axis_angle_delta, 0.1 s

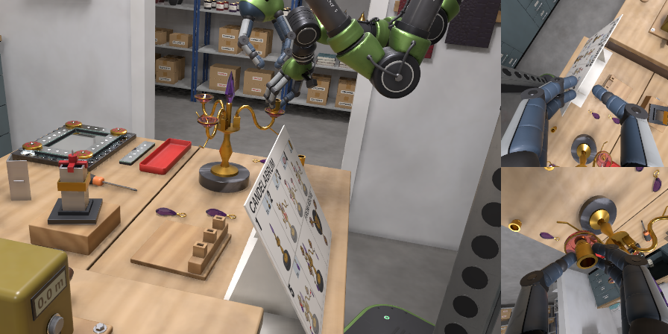R 474 252 253, 40 15 -90, 14 96 22, 22, tips 0 -20 145, 12 19 147, -12 19 147. L 287 545 431, -48 23 -85, 57 81 -11, 22, tips 0 20 146, 12 -19 147, -12 -19 147. Base. Camera -289 1292 602, 58 -72 -39, -75 -65 9

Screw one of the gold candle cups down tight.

right position: 0.0 -0.1 0.0; rotation: -0.02 0.00 1.00 27.9; gripper: 2.7; thumb: 0.0 -0.3 0.0; index: 0.0 0.3 0.0; middle: 0.0 0.3 0.0
left position: 0.0 0.0 0.0; gripper: 2.2; thumb: 0.0 0.0 0.0; index: 0.0 0.0 0.0; middle: 0.0 0.0 0.0
base: 0.0 0.0 0.0
